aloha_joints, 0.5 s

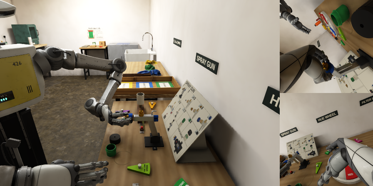R joints 37 51 -41 98 -87 28 -150, 616 -60 200, -8 84 -53, 97 18 13, 104, tips 9 -10 133, 25 112 135, 7 113 135, -11 113 131. L joints 46 68 -100 125 -56 -81 35, 551 276 160, 85 52 0, -52 85 -3, 35, tips 14 -25 134, 26 -76 135, 7 -76 135, -11 -43 67. Torso joints 707. Base. Camera 938 -295 596, -45 80 -40, 87 49 -1
[0.804, 1.183, -1.750, 2.182, -0.977, -1.417, 0.619, 0.34, 0.014, -0.025, 0.134, 0.026, -0.076, 0.135, 0.007, -0.076, 0.135, -0.011, -0.043, 0.067, 0.648, 0.895, -0.707, 1.716, -1.523, 0.489, -2.612, 1.00, 0.009, -0.010, 0.133, 0.025, 0.112, 0.135, 0.007, 0.113, 0.135, -0.011, 0.113, 0.131, 0.707, 0.000, 0.000, 0.000]

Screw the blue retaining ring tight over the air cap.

[1.142, 1.125, -1.919, 2.429, -0.145, -1.586, -0.314, 0.20, 0.016, -0.045, 0.128, 0.025, -0.066, 0.133, 0.007, -0.066, 0.132, -0.011, -0.044, 0.061, 0.649, 0.895, -0.707, 1.715, -1.523, 0.489, -2.611, 1.00, 0.009, -0.010, 0.133, 0.025, 0.112, 0.135, 0.007, 0.113, 0.135, -0.011, 0.113, 0.131, 0.707, 0.000, 0.000, 0.000]
